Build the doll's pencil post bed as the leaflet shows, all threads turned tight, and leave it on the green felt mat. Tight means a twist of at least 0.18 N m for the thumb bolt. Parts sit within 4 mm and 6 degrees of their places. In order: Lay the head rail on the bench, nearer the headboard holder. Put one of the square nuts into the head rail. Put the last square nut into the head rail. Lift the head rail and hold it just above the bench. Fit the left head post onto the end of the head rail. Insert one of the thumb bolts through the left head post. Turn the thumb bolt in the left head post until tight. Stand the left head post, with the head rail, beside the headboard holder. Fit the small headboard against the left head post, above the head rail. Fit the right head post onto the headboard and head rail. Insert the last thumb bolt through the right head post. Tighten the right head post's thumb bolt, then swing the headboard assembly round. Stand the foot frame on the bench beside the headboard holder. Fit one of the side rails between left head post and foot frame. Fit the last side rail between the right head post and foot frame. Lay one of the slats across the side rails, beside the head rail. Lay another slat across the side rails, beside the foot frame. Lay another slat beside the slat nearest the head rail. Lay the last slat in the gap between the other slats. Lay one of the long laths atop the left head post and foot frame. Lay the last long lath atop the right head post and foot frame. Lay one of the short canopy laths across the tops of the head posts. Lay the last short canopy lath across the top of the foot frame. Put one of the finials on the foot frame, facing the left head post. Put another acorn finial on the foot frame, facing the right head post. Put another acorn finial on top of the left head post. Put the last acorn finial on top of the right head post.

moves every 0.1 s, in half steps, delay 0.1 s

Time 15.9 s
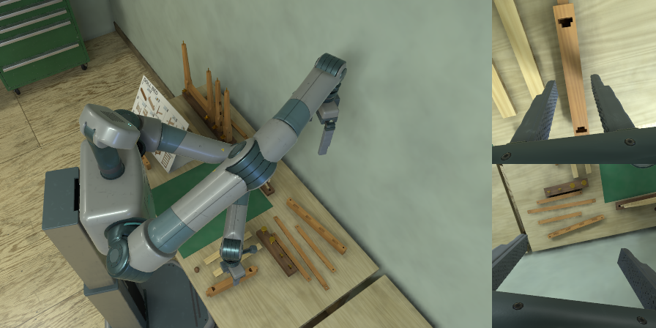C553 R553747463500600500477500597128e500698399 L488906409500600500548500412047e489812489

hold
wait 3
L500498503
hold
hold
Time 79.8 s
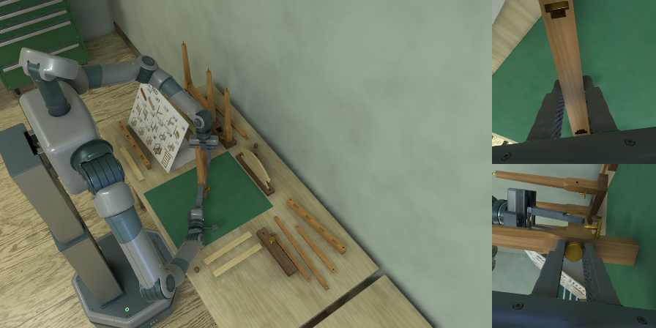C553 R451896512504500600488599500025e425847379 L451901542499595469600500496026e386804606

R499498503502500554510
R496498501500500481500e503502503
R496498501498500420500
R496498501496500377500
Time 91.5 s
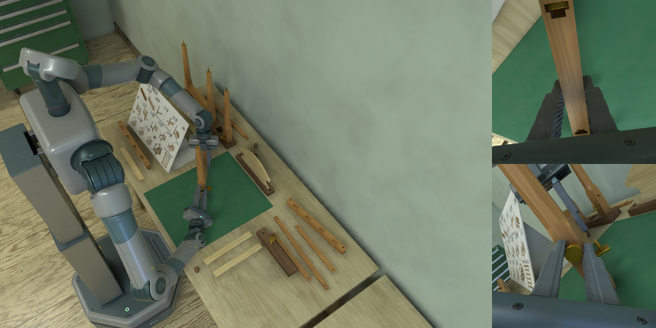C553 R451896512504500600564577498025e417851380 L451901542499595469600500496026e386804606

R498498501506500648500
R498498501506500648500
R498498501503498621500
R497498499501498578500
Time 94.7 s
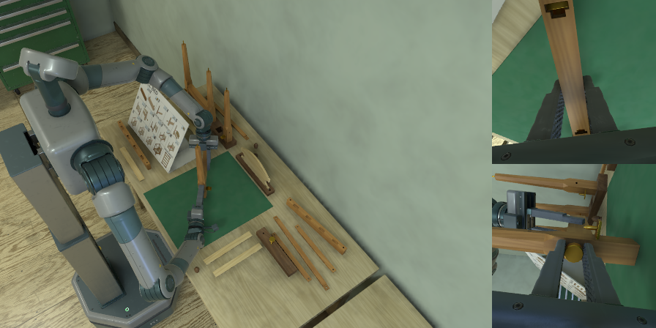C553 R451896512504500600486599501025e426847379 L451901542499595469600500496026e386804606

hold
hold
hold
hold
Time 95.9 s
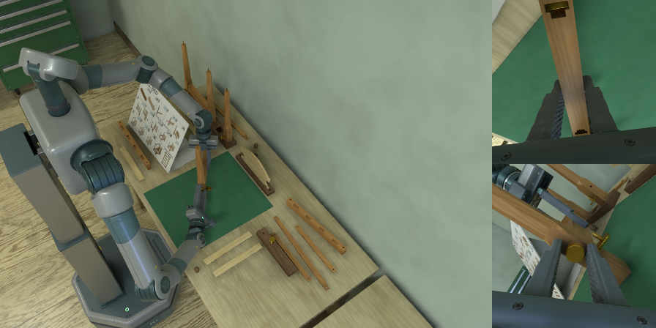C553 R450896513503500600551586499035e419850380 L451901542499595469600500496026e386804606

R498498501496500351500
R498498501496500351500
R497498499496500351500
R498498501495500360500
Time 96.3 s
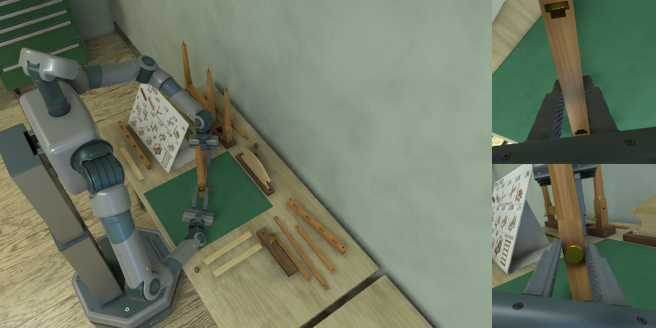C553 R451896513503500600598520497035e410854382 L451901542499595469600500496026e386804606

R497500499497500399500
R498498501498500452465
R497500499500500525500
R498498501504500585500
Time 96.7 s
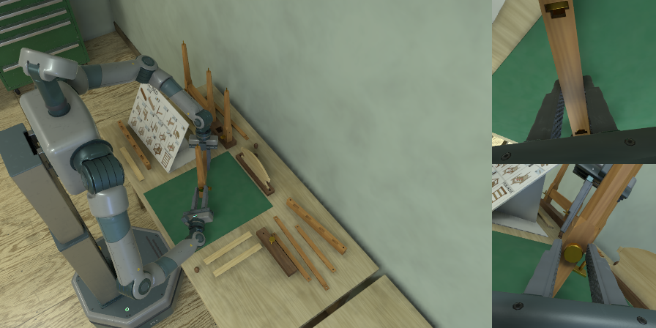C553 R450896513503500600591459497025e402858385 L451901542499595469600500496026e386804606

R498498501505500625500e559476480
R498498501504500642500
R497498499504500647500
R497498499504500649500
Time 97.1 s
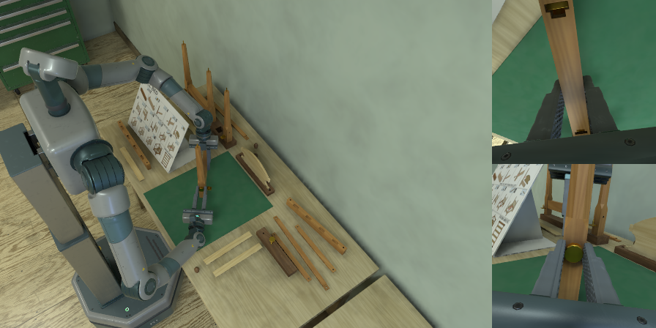C553 R451896513504500600599514497025e409855382 L451901542499595469600500496026e386804606

R497498499506500648500
R497498499506500648500
R498498501506500646500
R498498501504500647500
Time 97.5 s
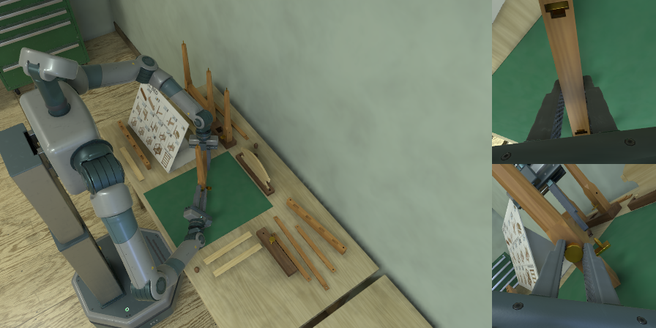C553 R450896513504499600556583498025e418851380 L451901542499595469600500496026e386804606

R498498501504498649500e568472500
R497498499505498640500
R497498499503500602500
R497498499502500548510
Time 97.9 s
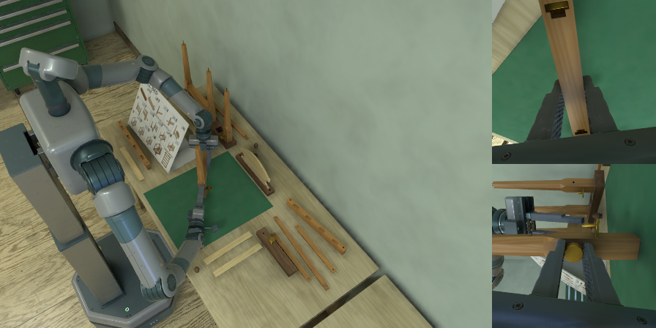C553 R451896513504500600476597501025e427847379 L451901542499595469600500496026e386804606

R497498499498500475500
R496498499496500415500
R496498501495500375500
R496498501495500356500e453524505
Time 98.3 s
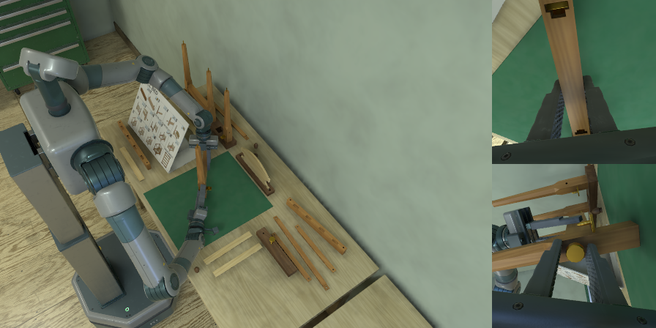C553 R451896512504500600472596501035e428846379 L451901542499595469600500496026e386804606

R498498501496500351500
R498500501496500351500
R498500501494500352500
R497500499494500352500
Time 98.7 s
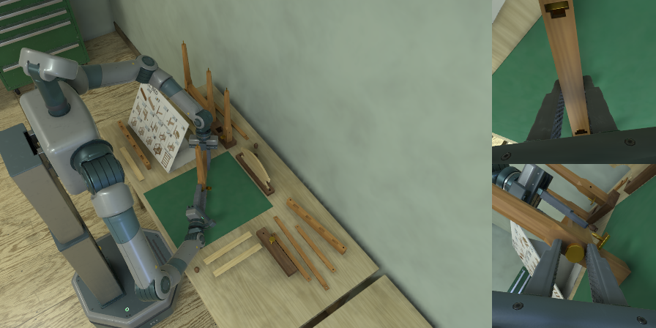C553 R451896513503500600550586499035e419850380 L451901542499595469600500496026e386804606

R497498499494500352500
R497498499496500351500
R498498501496500351500
R498498501495500360500e447524524
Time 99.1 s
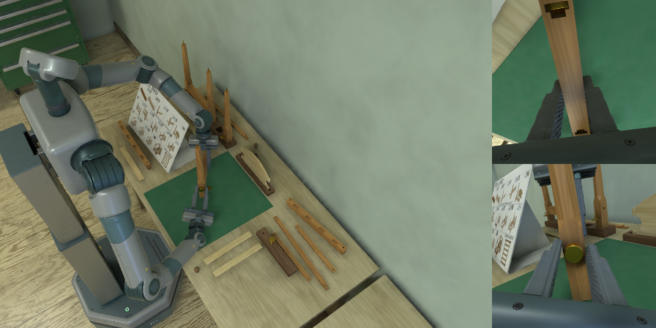C553 R450896512503500600598520497035e409854382 L451901542499595469600500496026e386804606

R498500501495500400500
R498498501498500452465
R498498501502500525500
R498498501504500585500
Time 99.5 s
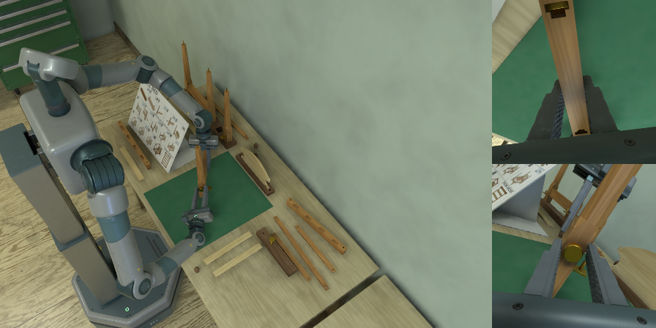C553 R451896513503500600591459497031e402858385 L451901542499595469600500496026e386804606

R497498499505500625500
R497498499504500642500e564474478
R497498499506500646500
R497498499504500649500
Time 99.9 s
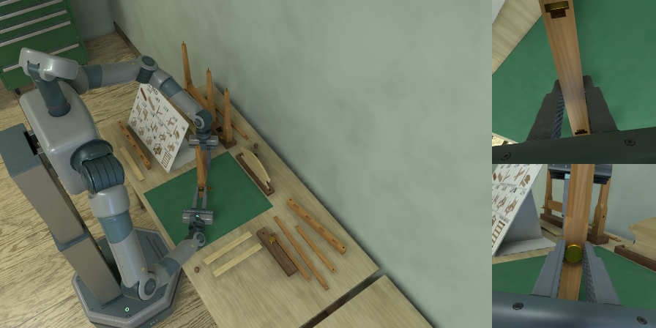C553 R451896513504500600599514497025e408855382 L451901542499595469600500496026e386804606

R497498499506500648500
R497498499504500649500
R498498501506500646500
R498498501506498646500e567472498
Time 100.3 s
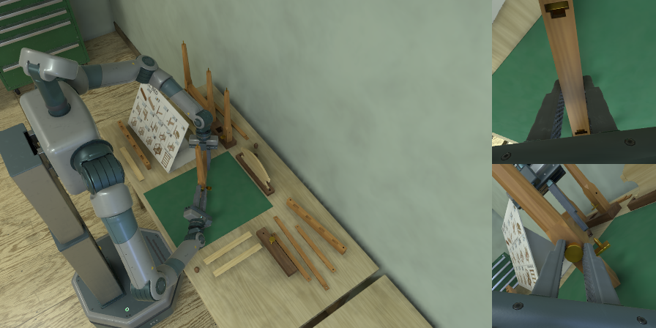C553 R451896513504500600556583498025e418851380 L451901542499595469600500496026e386804606

R497498499506498648500
R497498499505498640500
R497498499503500602500
hold
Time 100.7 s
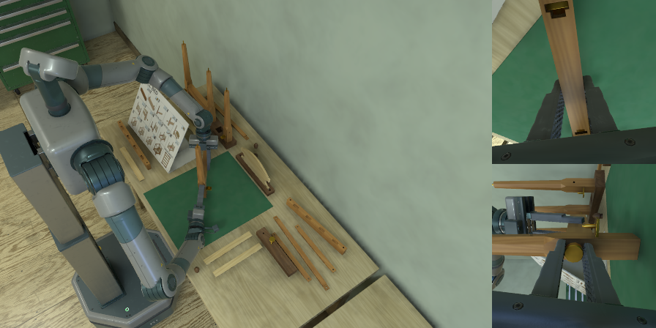C553 R451896513504499600476597501025e427847379 L451901542499595469600500496026e386804606

hold
hold
hold
R498498501500500500500
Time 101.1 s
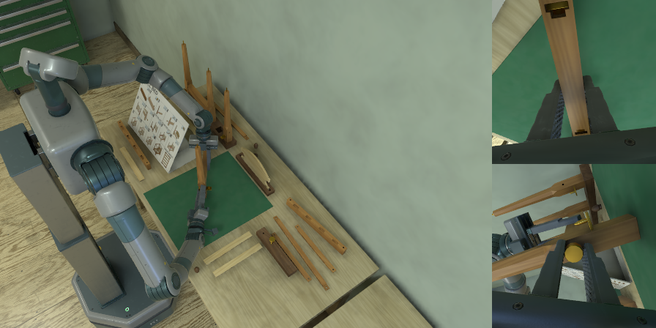C553 R451896513504500600453589502025e430846379 L451901542499595469600500496026e386804606

hold
R498498501500500475510
R498498501498500431500
R496498499496500389500
R496498499496500364500
R497498499494500354500e451524504
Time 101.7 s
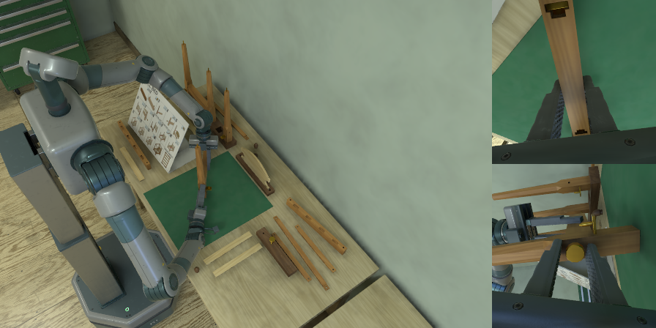C553 R451896513504500600481598501035e427847379 L451901542499595469600500496026e386804606

R498498501494500352500
R498500501494500352500
R498498501496500351500
R498498501496500351500
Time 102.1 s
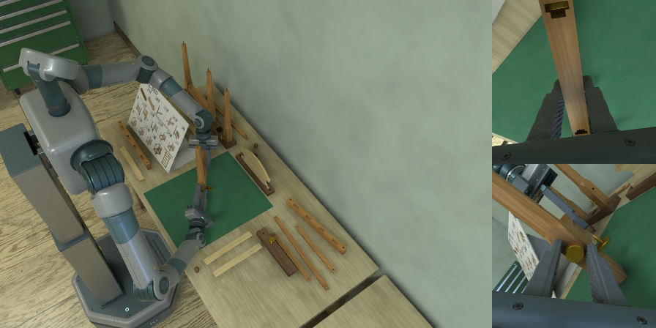C553 R451896513503500600559581498035e418851380 L451901542499595469600500496026e386804606

R497500499496500351500e443526519
R497500499494500352500
R498500501494500352500
R498498501496500377500
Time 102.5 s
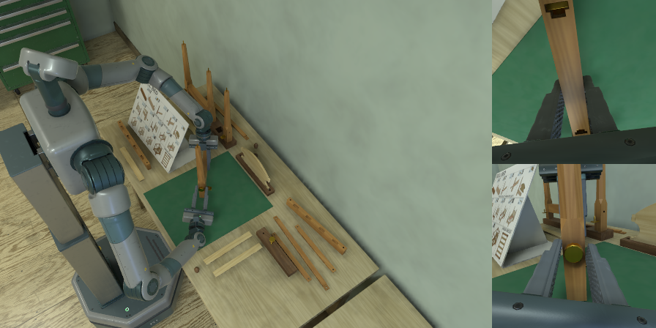C553 R451896512503500600599510497035e408855382 L451901542499595469600500496026e386804606

R498498501499500422500
R497498499501500489465
R497498499503500558500
R498498501503500609500e550480481
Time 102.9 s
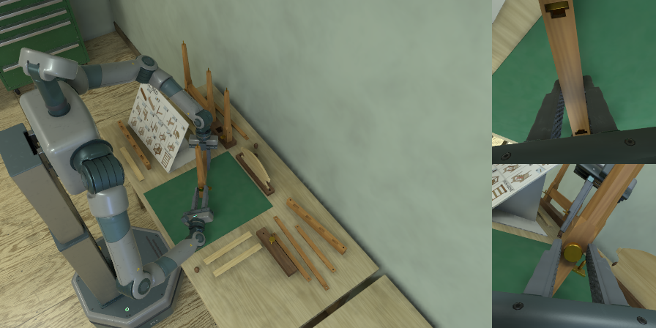C553 R451896513503500600591459497028e402858385 L451901542499595469600500496026e386804606

R498498501504500636500
R497498499505500644500
R497498499506500648500
R496498499506500648500
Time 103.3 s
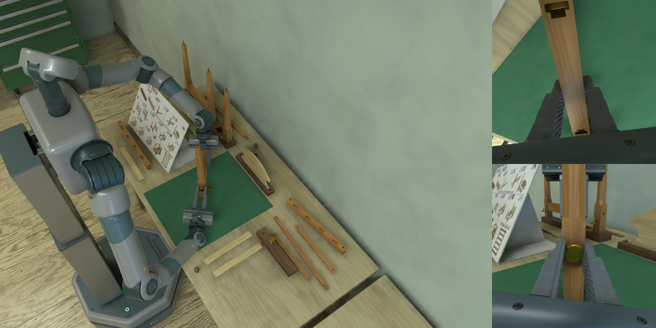C553 R451896513504500600597524497025e410855382 L451901542499595469600500496026e386804606

R498498501504500649500e568472489
R497498499504498649500
R497498499506498648500
R497498499506498646500
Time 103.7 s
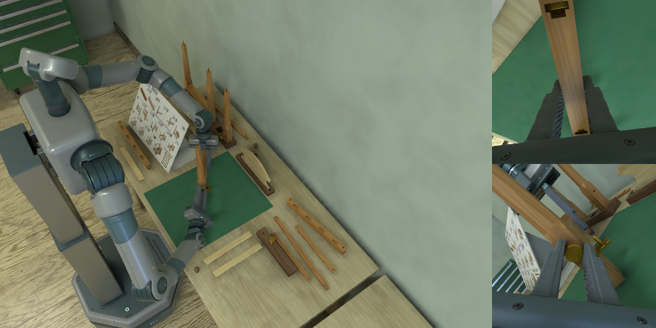C553 R451896513504500600547588498025e419850380 L451901542499595469600500496026e386804606

R496498501506500646500
R497498499503500621500
R497498499502500580500
R497498499500500513510
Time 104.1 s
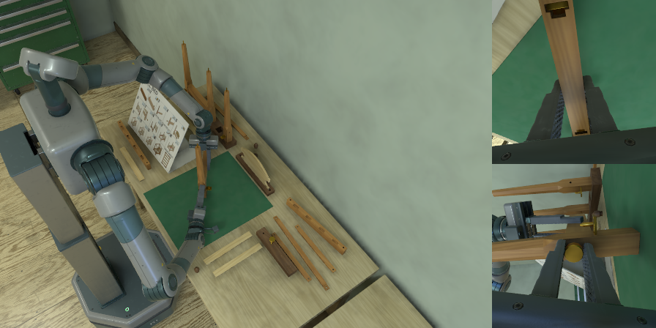C553 R451896513504500600468595502025e428847379 L451901542499595469600500496026e386804606

R498498501497500442500
R496498501497500391500e467518503
R496498501496500364500
R497498499494500354500
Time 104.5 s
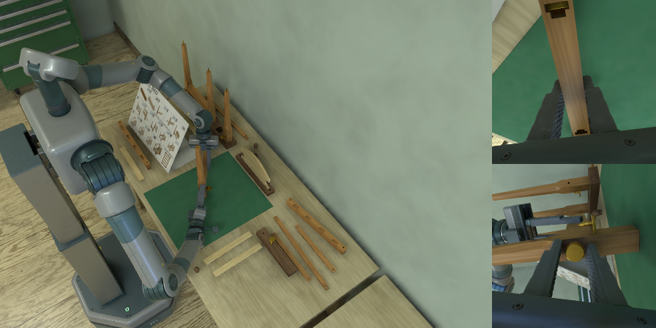C553 R451896513504500600481598501035e427847379 L451901542499595469600500496026e386804606

R498498501494500352500
R498498501494500352500
R498498501496500351500
R498498501496500351500
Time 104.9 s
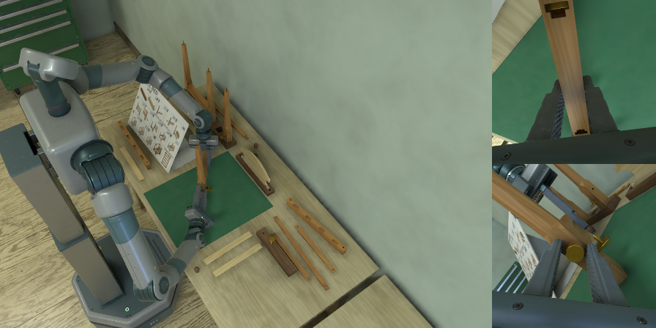C553 R451896513503500600559581498035e418851380 L451901542499595469600500496026e386804606

R497500499496500351500
R497500499494500352500e444524521
R497500499494500352500
R498500501496500377500
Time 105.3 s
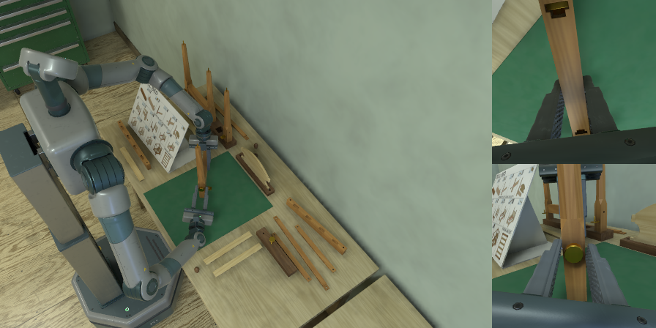C553 R451896513503500600599510497035e408855382 L451901542499595469600500496026e386804606

R498498501498500420500
R498498501500500487465
R498498501501500559500
R498498501503500609500e550480481
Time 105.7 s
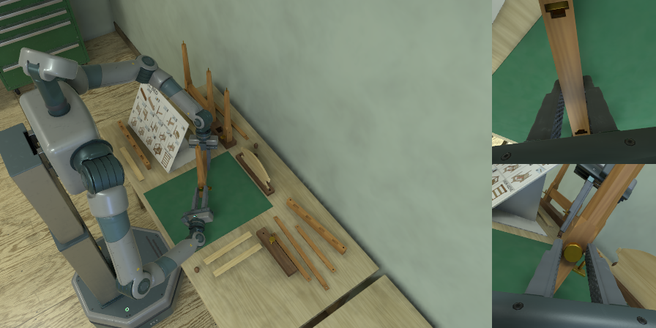C553 R451896513503500600591459497025e402858385 L451901542499595469600500496026e386804606

R497498499504500636500
R497498499506500646500
R497498499504500649500
R496498499504500649500
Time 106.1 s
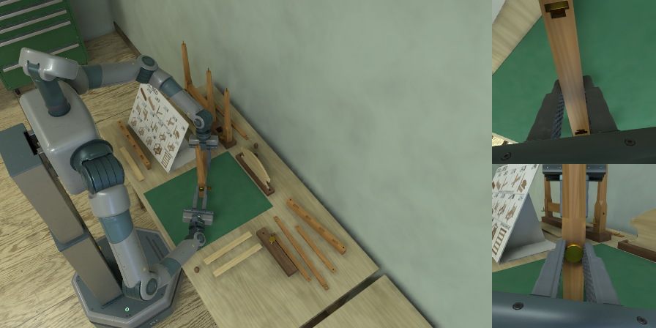C553 R451896513503500600597524497025e410854382 L451901542499595469600500496026e386804606

R496498499506500648500e566472490
R496498499506500648500
R498498501506500648500
R498498501506498646500
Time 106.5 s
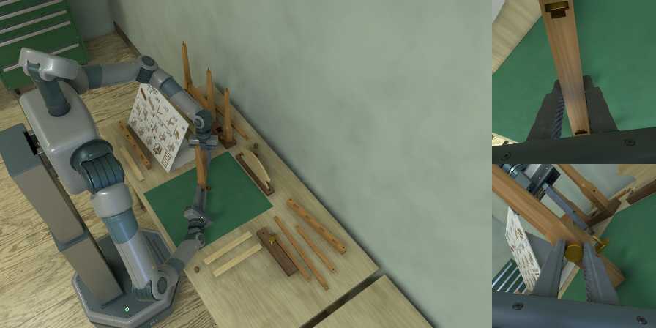C553 R450896513504500600547588498025e419850380 L451901542499595469600500496026e386804606

R498498501506498646500
R497498499503498621500
R497498499504500579500
hold
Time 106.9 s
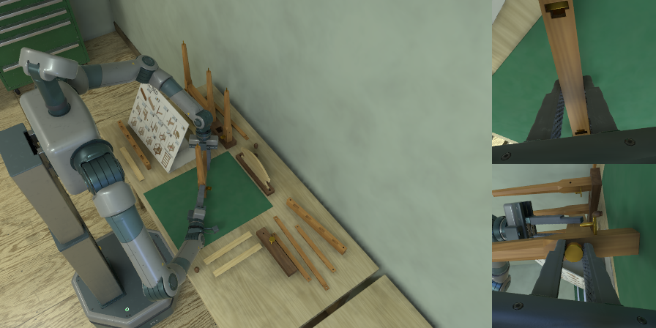C553 R451896513504500600468595501025e428846379 L451901542499595469600500496026e386804606

hold
R497498499501500502500
hold
R498498501499500492510
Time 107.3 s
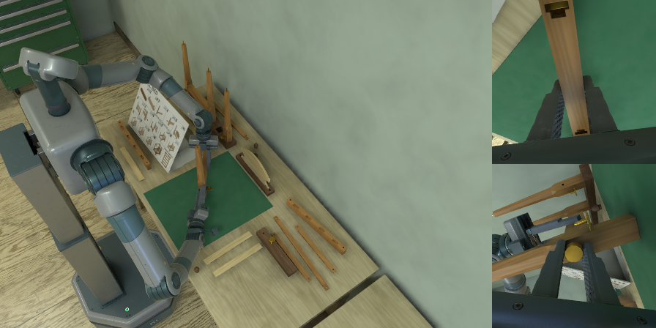C553 R451896512504500600453588502025e430845379 L451901542499595469600500496026e386804606

R498498501499500454500
R496498501496500408500
R496498501495500373500
R496498499496500358500
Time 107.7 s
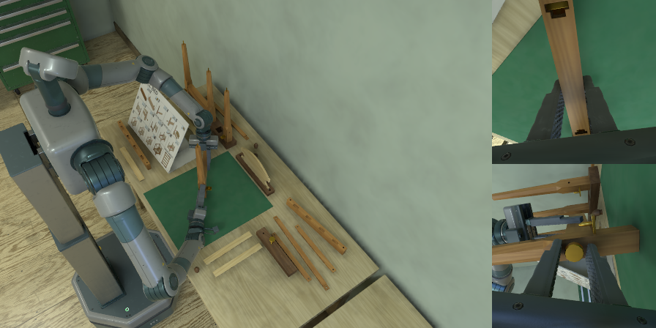C553 R451896513504500600481598501035e428846379 L451901542499595469600500496026e386804606

R497498499494500354500
R497498499496500351500e449526507
R498498501496500351500
R498498501496500351500
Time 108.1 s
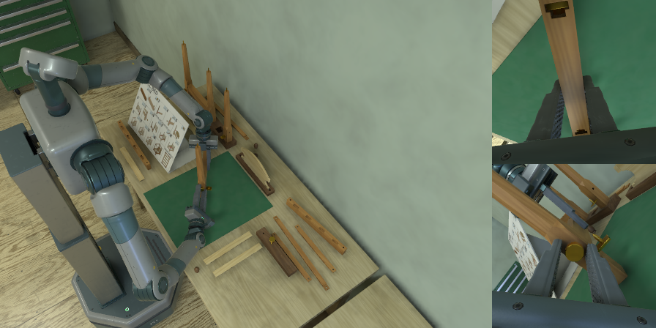C553 R450896512503500600559581498035e419850380 L451901542499595469600500496026e386804606

R498498501494500352500
R498498501494500352500
R497500499494500352500
R498498501496500360500
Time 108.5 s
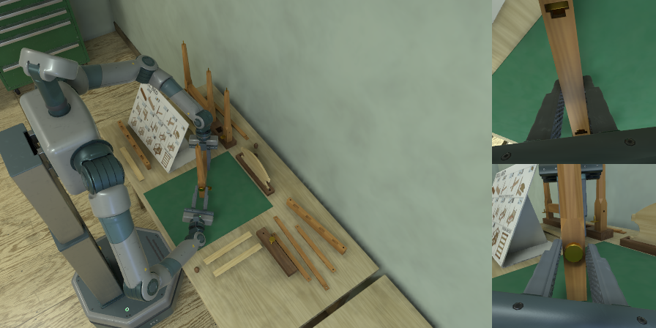C553 R451896513503500600599510497035e410855382 L451901542499595469600500496026e386804606

R498500501497500399500
R498498501498500452465e485506511
R498498501500500525500
R497498499504500585500
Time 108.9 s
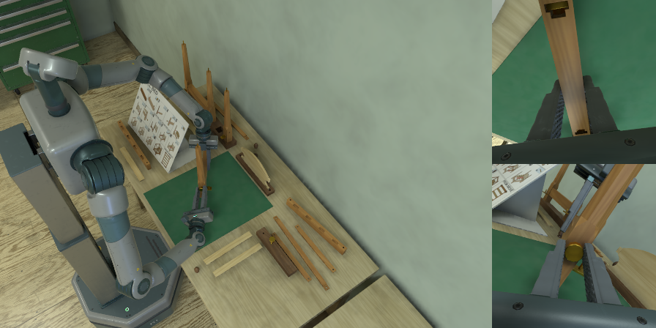C553 R451896513503500600591459497025e402858385 L451901542499595469600500496026e386804606

R497498499505500625500
R497498499504500642500e564476478
R497498499506500646500
R497498499506500648500
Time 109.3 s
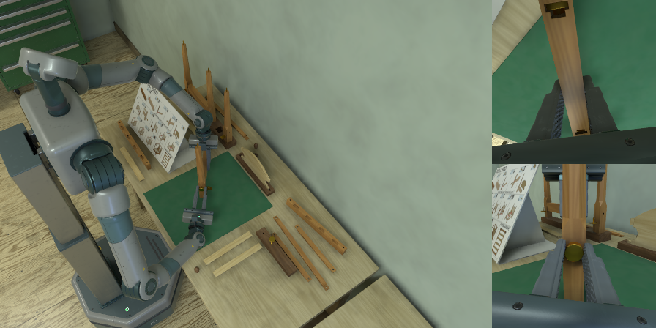C553 R451896513504500600597524496025e408855382 L451901542499595469600500496026e386804606

R497498499506498648500
R497498499504498649500e569470491
R497500499504498649500
R496500499504500649500
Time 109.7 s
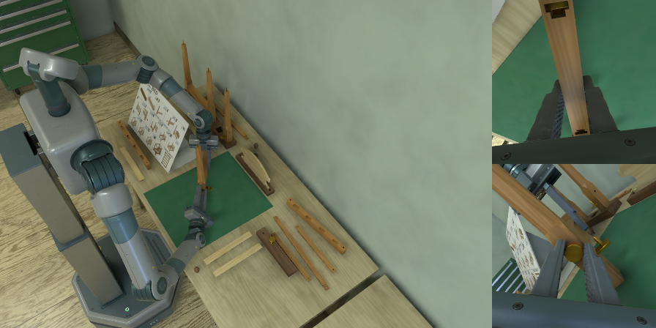C553 R451896513504500600548588499026e418851380 L451901542499595469600500496026e386804606

R496498499504500649500
R498498501504500642500
R500498500503500602500e547480503
R498498501501500559500
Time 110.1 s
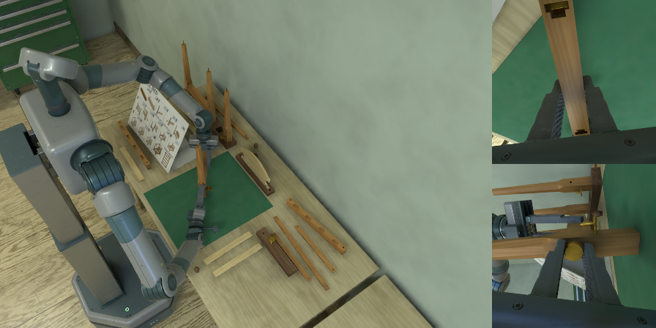C553 R451896513504500600469595501025e427847379 L451901542499595469600500496026e386804606

hold
R496498499
hold
hold
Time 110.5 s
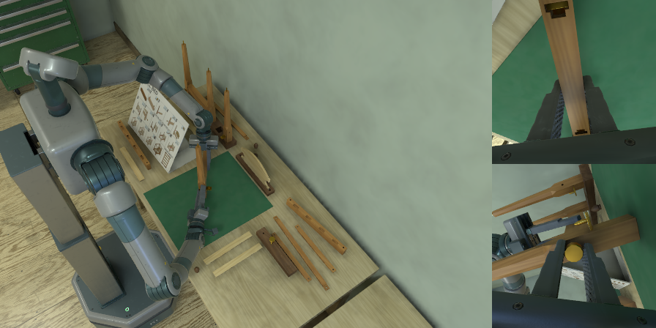C553 R451896513504500600454589502025e430845379 L451901542499595469600500496026e386804606

hold
R498498501499500454510
R498498501498500408500
R496498501495500368500
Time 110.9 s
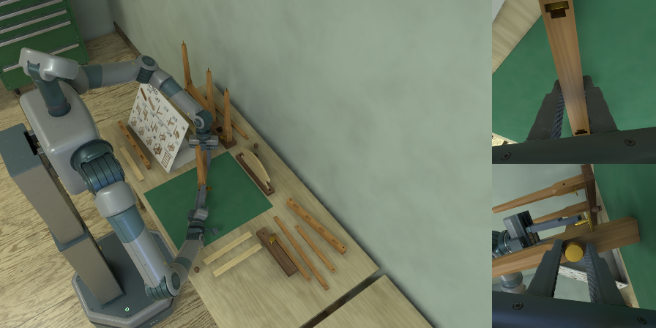C553 R451896513504500600464593501035e430845379 L452901542499595469600500496026e386804606

R496498499495500356500
R497498499494500352500
R498498501494500352500
R498498501494500352500e449526511
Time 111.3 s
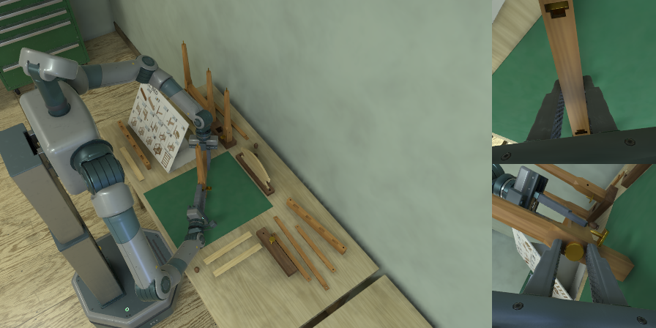C553 R451896512503500600541591499035e421849379 L451901542499595469600500496026e386804606

R498498501496500351500
R497498499496500351500
R498498501496500353500
R497500499494500354500
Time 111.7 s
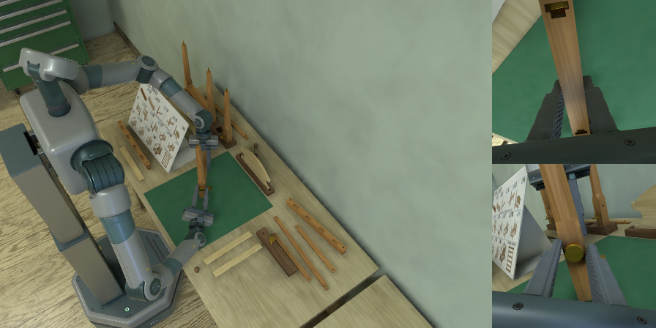C553 R451896513503500600595530497035e412854381 L451901542499595469600500496026e386804606

R498500501495500360500e448522526
R498500501495500398500
R498498501498500450465
R497498499502500525500
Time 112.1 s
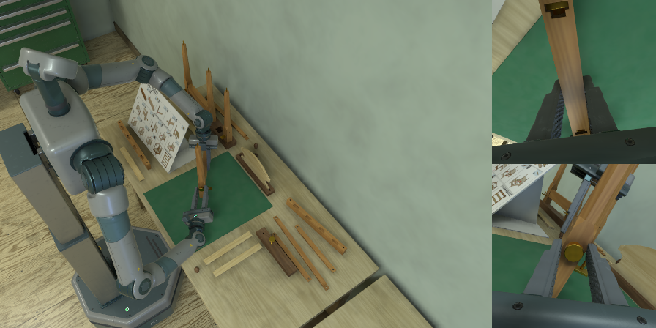C553 R451896513503500600592461497035e403857385 L451901542499595469600500496026e386804606

R497498499504500585500
R497498499505500625500
R497500499504500642500
R498498501504500649500e568474481
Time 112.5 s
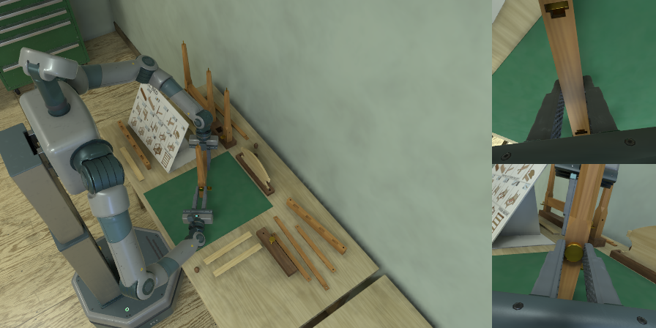C553 R451896513503500600600503497026e406856383 L451901542499595469600500496026e386804606

R497500499505500650500
R497498499505500650500
R497500499505500650500
R497498499506500648500 L498496501499500498500
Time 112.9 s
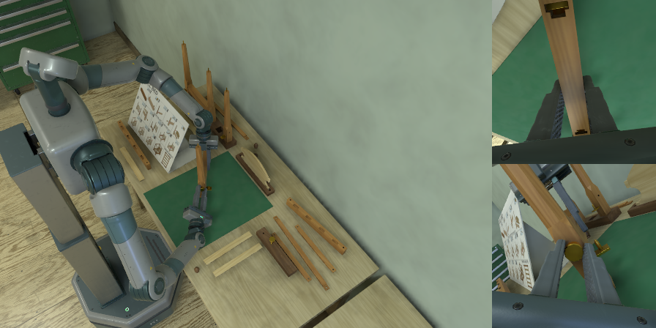C553 R451896513504500600565576498026e415852380 L451901542499595469600500496026e386804606

R497498499506500648500
R498498501504500649500e566472501
R498498501504498642500
R497498499503498602500
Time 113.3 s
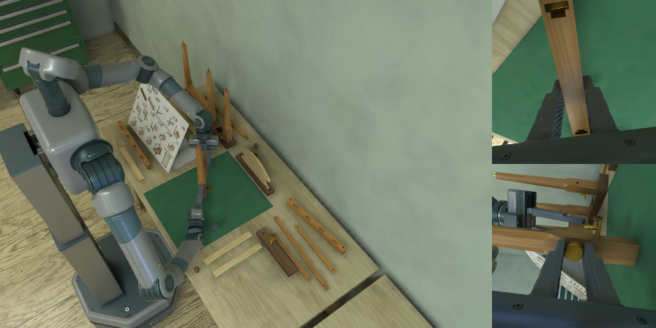C553 R451896513504500600487599501026e424848379 L451901542499595469600500496026e386804606

R497498499503500558500
hold
hold
hold
